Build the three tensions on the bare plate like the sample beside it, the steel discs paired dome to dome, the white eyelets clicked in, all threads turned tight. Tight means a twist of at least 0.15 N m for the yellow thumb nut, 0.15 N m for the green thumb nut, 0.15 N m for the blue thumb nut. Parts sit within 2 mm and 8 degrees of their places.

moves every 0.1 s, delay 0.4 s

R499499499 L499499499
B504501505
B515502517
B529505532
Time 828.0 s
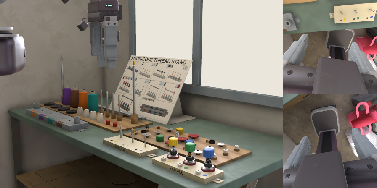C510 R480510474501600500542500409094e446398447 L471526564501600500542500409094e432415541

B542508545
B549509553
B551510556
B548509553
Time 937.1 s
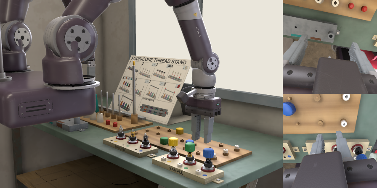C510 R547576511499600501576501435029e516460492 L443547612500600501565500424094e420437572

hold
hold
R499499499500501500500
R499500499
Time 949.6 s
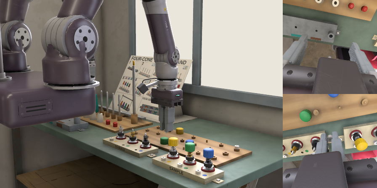C510 R519572529501600500565499424012e499454505 L443547612500600501565500424094e420437572

R461516510
R476531506
R489530503
R496521500
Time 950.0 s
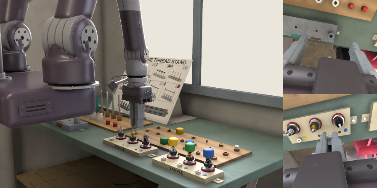C510 R496571536501600500565500424012e485450510 L443547612500600501565500424094e420437572

R499510499
hold
hold
hold
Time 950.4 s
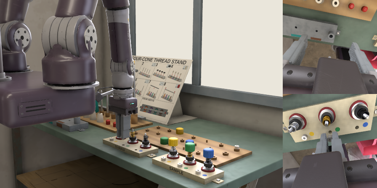C510 R487582539500600500565500424012e479457517 L443547613500600501565500424094e420437572

R501502499
R501504498
R501504498
R500505499
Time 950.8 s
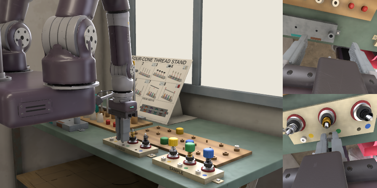C510 R486584539500600500565500424012e479460519 L443547612500600501565500424094e420437572

R500505499
R500506499
R500506499
R500508499
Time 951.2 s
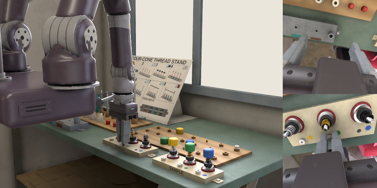C510 R487585538500600500565500424012e480461519 L443547612500600501565500424094e420437572

R500505499
R500503499
R500502499
hold
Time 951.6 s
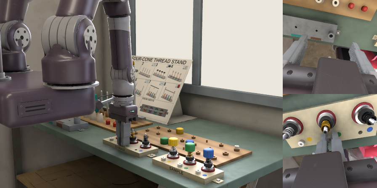C510 R487587538500600500565500424012e480463520 L443547612500600501565500424094e420437572

hold
R500501499500500500509
R500500499
R500498499
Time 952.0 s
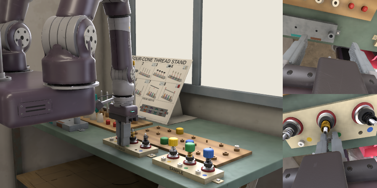C510 R487587538500600500565500424012e480463520 L443547612500600501565500424094e420438572

R500496499500500500509
hold
R500496499501500500509
R500497499
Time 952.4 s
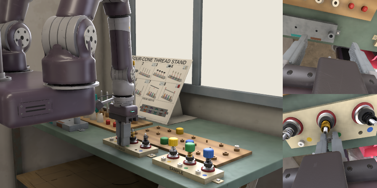C510 R487587538500600500565500424013e480463520 L443547612500600501565500424094e420438572

hold
R500498499500500500512
hold
hold
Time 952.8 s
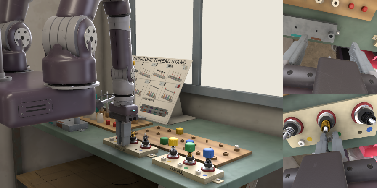C510 R487586538500600501565501424014e480462520 L443547612500600501565500424094e420437572

R500494498
R500486498
R504474498
R512467497500500500503
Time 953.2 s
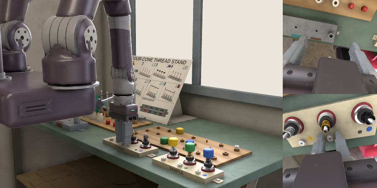C510 R487586539500600501565501424026e480462520 L443547612500600501565500424094e420437572

R528475495
R543488494
R551497493
R553501492
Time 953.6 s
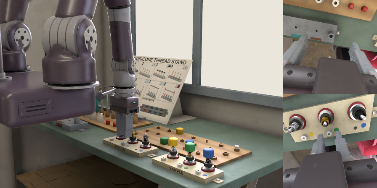C510 R488578538500600501565501424026e480457517 L443547612500600500565500424094e420437572

R552502491
R552501491
R552501492
R553501492
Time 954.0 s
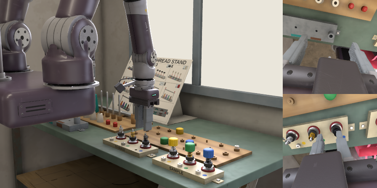C510 R507574536499600501565501424029e489453510 L443547612500600501565500424094e420437572

R553502492
R553502492
R553501492
R552501492
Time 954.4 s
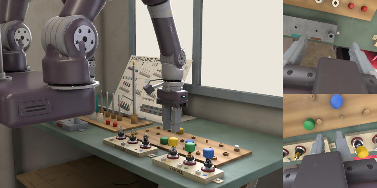C510 R529574532499600500565501424029e502457506 L443547612500600501565500424094e420437572

R553502492
R552502492
R548505493
R542509494
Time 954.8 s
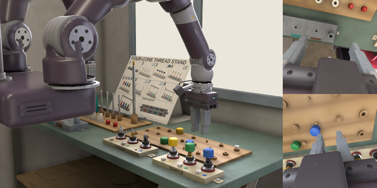C510 R552575529499600500565501424029e513464503 L443547612500600501565500424094e420437572

R527512495
R511512498
R503508499
hold
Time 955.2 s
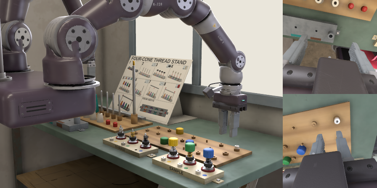C510 R573577526499600500565500424029e524475499 L443547612500600501565500424094e420437572

hold
hold
R499505500501500500500
R498510500
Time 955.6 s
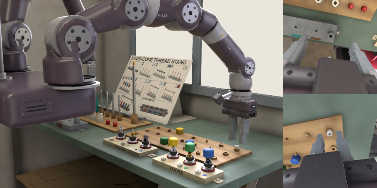C510 R578581525500600500564500424029e528483499 L443547612500600501565500424094e420437572

R499512500
R499510500
R499505500
hold
hold
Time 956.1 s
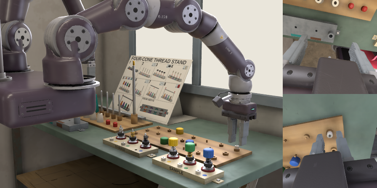C510 R578583525500600500564500424029e528485499 L443547612500600501565500424094e420437572

R499499499500500500471
hold
hold
hold
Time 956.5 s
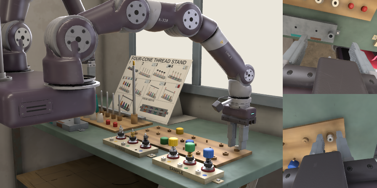C510 R578586526500600500564500424029e528487499 L443547612500600501565500424094e420437572

R499498499
R500493499
R498486499
R488477499
R476473500
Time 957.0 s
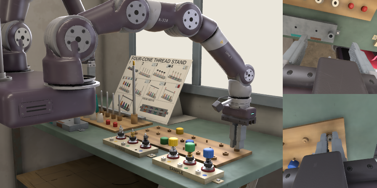C510 R578586525500600500564500424012e528487499 L443547612500600501565500424094e420437572

R462480499
R451490499
R446496499
R445497499
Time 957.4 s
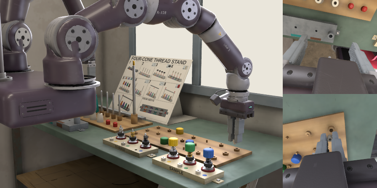C510 R575579525500600501564500424012e527481499 L444547612500600501565500424094e420437572

R445497499
R445497499
R446498499
R445498499499500501500
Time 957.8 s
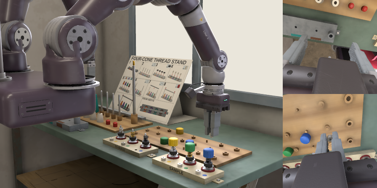C510 R557576526501600501565500424012e518467500 L443547612500600501565500424094e420437572

R445497499
R446497498
R446498498
R448501499
